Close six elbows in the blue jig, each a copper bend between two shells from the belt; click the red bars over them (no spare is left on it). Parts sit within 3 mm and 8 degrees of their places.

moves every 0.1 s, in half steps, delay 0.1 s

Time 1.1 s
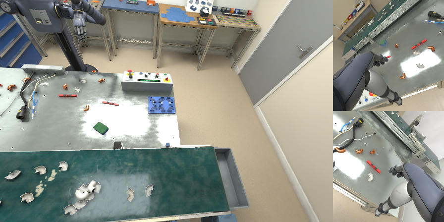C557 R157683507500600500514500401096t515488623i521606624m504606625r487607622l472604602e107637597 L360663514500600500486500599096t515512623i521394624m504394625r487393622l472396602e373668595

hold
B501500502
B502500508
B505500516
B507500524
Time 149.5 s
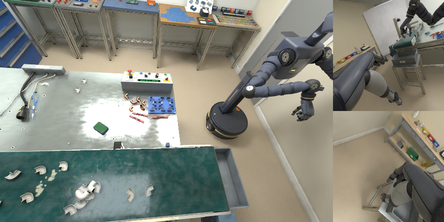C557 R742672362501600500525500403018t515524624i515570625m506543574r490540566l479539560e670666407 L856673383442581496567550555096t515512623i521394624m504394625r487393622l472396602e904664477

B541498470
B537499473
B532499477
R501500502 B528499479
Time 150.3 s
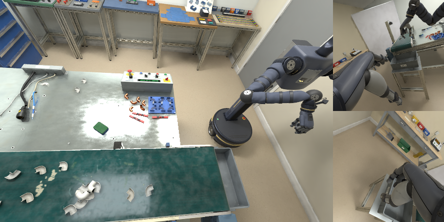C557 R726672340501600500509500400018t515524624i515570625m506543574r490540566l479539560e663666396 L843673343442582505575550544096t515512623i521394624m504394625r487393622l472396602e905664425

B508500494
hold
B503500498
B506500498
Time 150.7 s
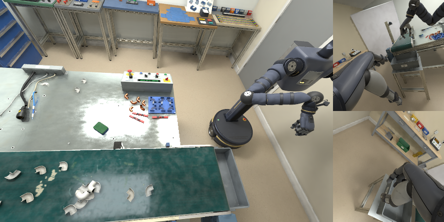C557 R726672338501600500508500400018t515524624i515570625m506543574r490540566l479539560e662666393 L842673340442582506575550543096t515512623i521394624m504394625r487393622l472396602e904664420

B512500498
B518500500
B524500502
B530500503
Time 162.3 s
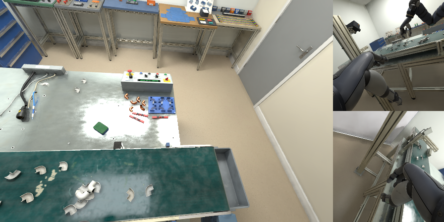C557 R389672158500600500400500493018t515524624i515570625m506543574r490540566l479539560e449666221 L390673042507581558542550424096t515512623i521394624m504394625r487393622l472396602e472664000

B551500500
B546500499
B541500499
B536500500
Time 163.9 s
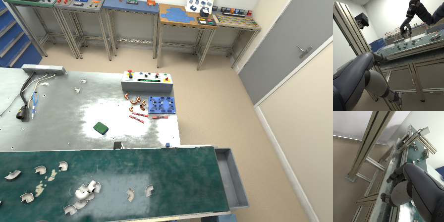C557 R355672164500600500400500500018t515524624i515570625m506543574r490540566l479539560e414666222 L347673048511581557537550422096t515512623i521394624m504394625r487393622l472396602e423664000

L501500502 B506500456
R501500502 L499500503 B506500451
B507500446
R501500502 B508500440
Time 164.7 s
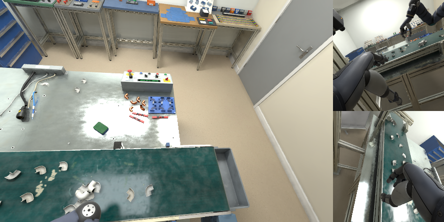C557 R376672201500600500406500534018t515524624i515570625m506543574r490540566l479539560e450666236 L330673094529581550508550414096t515512623i521394624m504394625r487393622l472396602e380665002

B510500421
L501500502 B510499419
B511499417
B511499416
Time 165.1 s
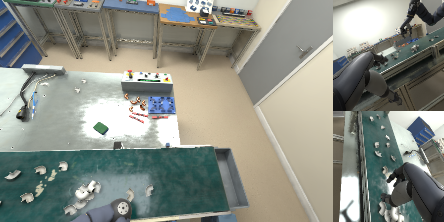C557 R398672222500600500417500555018t515524624i515570625m506543574r490540566l479539560e478666238 L328673130540581542487550414096t515512623i521394624m504394625r487393622l472396602e354665027

B511499416
B511499416
B510499416
B510499417
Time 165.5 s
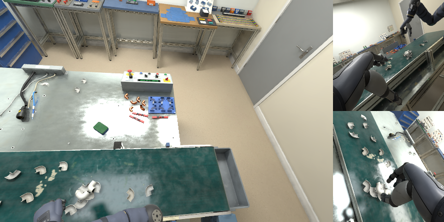C557 R426672238500600500434500575018t515524624i515570625m506543574r490540566l479539560e507666233 L335673166550581530466550420096t515512623i521394624m504394625r487393622l472396602e334665061

B511499419
B510499421
B510499424
B510499427
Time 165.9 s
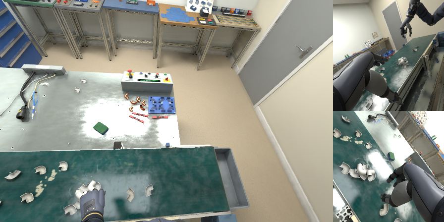C557 R456672245499600500454500589018t515524624i515570625m506543574r490540566l479539560e534666221 L350673199555581517447550431096t515512623i521394624m504394625r487393622l472396602e324665097

B509499431
B508499435
B508499440
L499500498 B507500444
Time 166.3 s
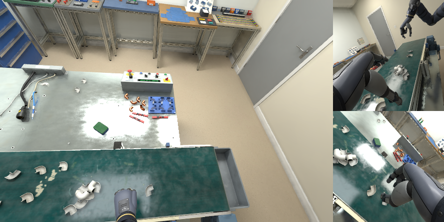C557 R483672246499600500473500596018t515524624i515570625m506543574r490540566l479539560e553666206 L369673223558582505434550444096t515512623i521394624m504394625r487393622l472396602e322665129

B506500450
B506500455
B505500461
R498500501 L497500499 B504500467
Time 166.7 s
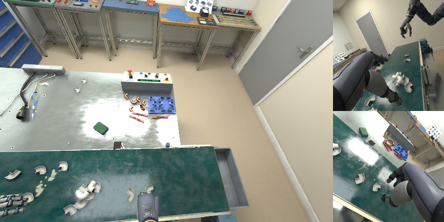C557 R501672243499600500488500599018t515524624i515570625m506543574r490540566l479539560e566666192 L385673237558582496427550454096t515512623i521394624m504394625r487393622l472396602e325665153

B503500473
B503500480
B502500486
R498498501 L497500499 B501500493
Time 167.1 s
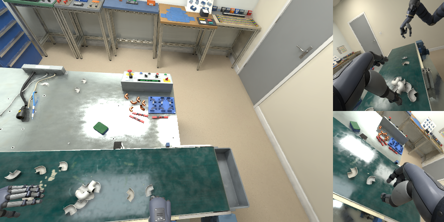C557 R510672241499600500496500600018t515524624i515570625m506543574r490540566l479539560e571666184 L394673244557582492423550460096t515512623i521394624m504394625r487393622l472396602e328665166

hold
R497500499
hold
hold
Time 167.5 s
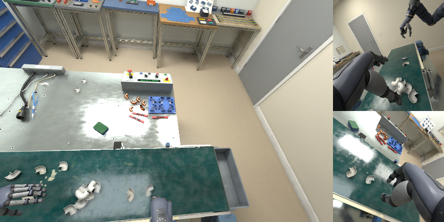C557 R511672241499600500497500600018t515524624i515570625m506543574r490540566l479539560e572666183 L395673244557581491423550461096t515512623i521394624m504394625r487393622l472396602e329665168

hold
L496498500500494504500
L488494496501484508500
L476488494502470514500
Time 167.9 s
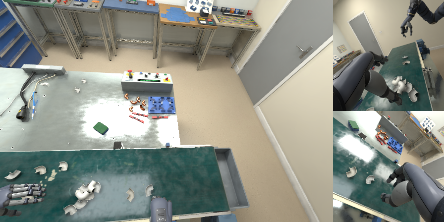C557 R511672241499600500497500600018t515524624i515570625m506543574r490540566l479539560e572666183 L394673244556583494423548458096t515512623i521394624m504394625r487393622l472396602e328664167

L467484492500458522500
L458482491498446527500
L453486491495440530500
L453496491490438530500
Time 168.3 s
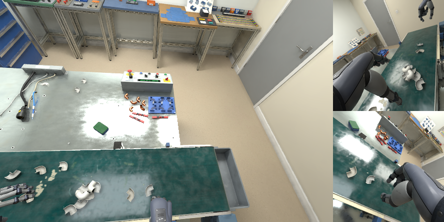C557 R511672241499600500497500600018t515524624i515570625m506543574r490540566l479539560e572666183 L385670243539592509436534432096t515512623i521394624m504394625r487393622l472396602e320652154

L455508495485438528500
L458522498483436526500
L461530500482436525500
L466532501480442521500
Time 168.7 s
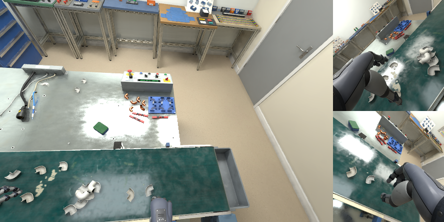C557 R511672241499600500497500600018t515524624i515570625m506543574r490540566l479539560e572666183 L374673242513598511470515406096t515512623i521394624m504394625r487393622l472396602e316641147

L472532500481450516500
L481522501486466512500
L489514500490480508500
L496506500495490504500
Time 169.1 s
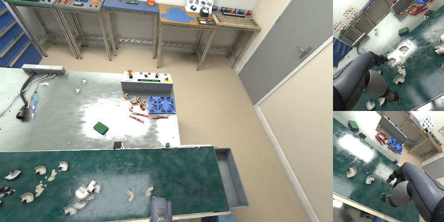C557 R511672241499600500497500600018t515524624i515570625m506543574r490540566l479539560e572666183 L368679242501600502501502400096t515512623i521394624m504394625r487393622l472396602e318646154

L500502500
hold
L500500500500500500500
hold
Li499500500m500507500r500502500
Li497500500m500533494r500520501l501508504
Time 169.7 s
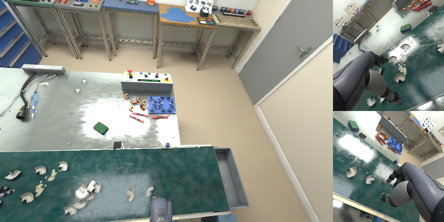C557 R511672241499600500497500600018t515524624i515570625m506543574r490540566l479539560e572666183 L368680242500600500504500400096t515512623i521394624m504394625r487393622l472396602e319648155

Li495500500m501555473r501552487l503537506
Lm502549457r502561457l507561486
Li497500500m502525462r502539448l506551460
Lm501507480r502512463l504524457
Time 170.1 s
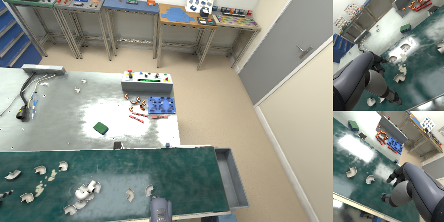C557 R511672241499600500497500600018t515524624i515570625m506543574r490540566l479539560e572666183 L368680242500600500504500400072t515512623i516396624m505454590r489457592l477451598e319648155

Lm500502493r501501489l500503472
Lm500500495r500500498l500500492
R499498503t500505500i500496500 L501500502t500496501i500508501r500499497l500499496
R498494512498498501500 L505498513497502499500t500488501i500516501
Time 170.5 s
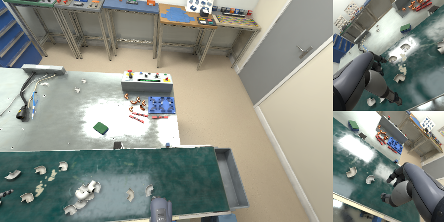C557 R511672241499600500497500600017t515524624i515570625m506543574r490540566l479539560e572666183 L368680242500600500504500400071t515512623i515395624m506456576r490460569l479462562e319648155

R496490527496496500500t500505500i500495500 L509494529t500487501i500515501r500500498
R493486559493492499500t500505500i500495500 L519488557494504500500t500487500i500513500
R492490581490488497500t500504500i500495500 L529486583492506501500t500488500i500513500
R492536581488486498500t500503499i500497499 L538488605490508502500t500487500i500512500
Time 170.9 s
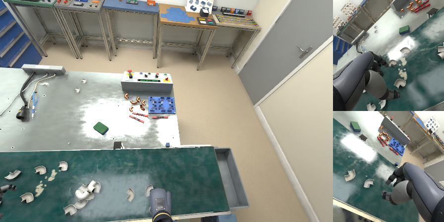C557 R510669249500600496492504600008t515531625i515564625m506543574r490540566l479539560e568665188 L371677250500600497501497400045t515496624i515416625m506456574r490460566l478461560e323652164

R493586568488484496500t500506498i501494498m500500497r500500498l500500498 L541496617490510502500t500488500i500512500
R496614549488482496500t500502500i500498500m500501500r499500500l500500499 L543520612490510502500t500489500i500512500
R496620534488482496500t500503499i500496499m500500498r500500498l500500498 L539550601490510502500t500491500i500512500
R495612526490484496500m500500497r500500497l500500498 L532582584490510502500t500491500e568510561
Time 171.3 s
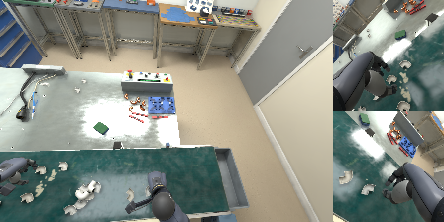C557 R508688263504599485479515597001t515535624i516559625m506544573r490540565l479539558e562669193 L380680275499599487494487401022t515481624i515431625m506456574r490460566l478461560e339656189

R496596521492486497500t500497501i500502501m500500502r500500501l500500501 L523600568491508504500t500490500i500505500
R497570514495490498500m500500502 L515600554493508503500i500502500
R499542507497496497500m500500502 L513590542494506502500t500497499i501506499m500500499r500500499l500500499
R499518503497498499500m500500501 L509566527496504501500t500498500i500502500m500501500r500500499l501500500
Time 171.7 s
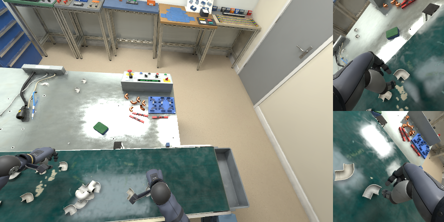C557 R508706267508597479471522593004t515533624i516560625m506544573r490540565l478539559e558674192 L385700289496598479487479403009t515471624i515438626m506456574r490460566l478461560e354659201

L505540513498502501500t500498500i500502500
L500518506t500495499i500504499m500500498r500500498l500500498
Lt500499500i500500499m500499500r500500501l500501500
Lt500499500i500498500r500500501l500500501
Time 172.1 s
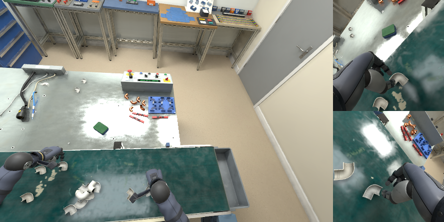C557 R507708267509597479471523593005t515533625i516560625m506543574r490540566l478539559e557675193 L386708292495597477486477404003t515467624i516443625m506457573r490460565l479461558e361661204

Lm500500501
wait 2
R502500499
R501500497
R501500497
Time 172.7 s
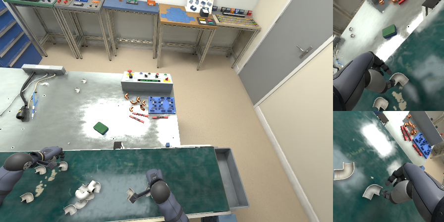C557 R508708267509597479471523593005t515533625i516560625m506543574r490540566l478539559e557675193 L386708292495597478486477404004t515468624i516440625m506456574r490460566l479461560e360661204

hold
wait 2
R498504501502500499500 L501504504500504500500
R499510503 L503512507501504502500
R498526501 L502526506501502502500
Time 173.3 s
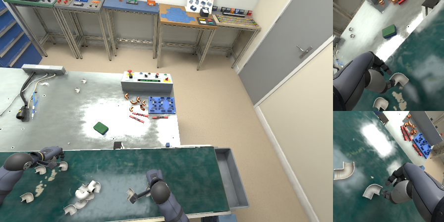C557 R508708267509597479471522593005t515533625i516560625m506543574r490540566l478539559e557675192 L386708293495597478485477404004t515468624i516440625m506456574r490460566l479461560e361661204

R500540500 L503538501
R500536500 L500536500
R498524501 L500524500
R499516498 L500516500
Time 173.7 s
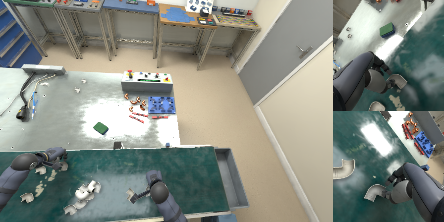C557 R508715267509597479471522593005t515533625i516560625m506543574r490540566l478539559e557677191 L386715293494597478484477404004t515468624i516440625m506456574r490460566l479461560e363663204

R499510498t500505500i500496500 L500510500t500496500i500502500
R500504500t500506500i500495500 L502504499i500503500
R500502500t500506500i500495500 L502502499t500496500i500503500
Rt500505500i501495500 L500502500t499496500i500503500
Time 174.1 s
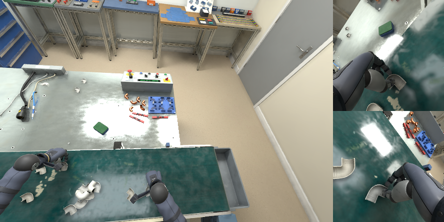C557 R507717267509597480471522593000t515536625i516557626m506543574r490540566l478539559e556678190 L386717293494597478484477404001t515465624i516442625m506456574r490460566l479461560e363664204

Rt500505500i501495500 Li500503500
Rt500504499i501496499 Lt500496500i501503500
R500498500t500504498i500495498m500500497r500501498l501500498 L500496500t500496500i500504500
R500482500t501506498i501493498r500500497 L502478499t500496500
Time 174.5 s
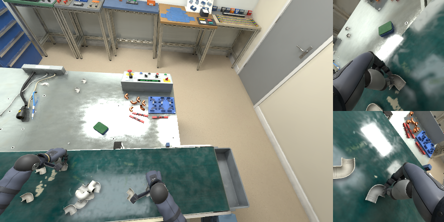C557 R507717267509597480471522593000t515540625i517554626m506543574r490540566l478539559e556678190 L386718293494597478484478404000t515461624i516445625m506456574r490460566l479461560e364664204

R507464506501502502500i501494498m500500497r500500497l501500497 L513458499t500497499i500503499r500500499l500500499
R528454527501508502500m500500497r500500497 L547452494500494500500t501497498m500500497r500500497l500500497
R551456553500516500500 L584458490500490500500t501494498i501506498
R567468570500522500500 L608474489500490500500m500500497r500500497l501500497e535494518
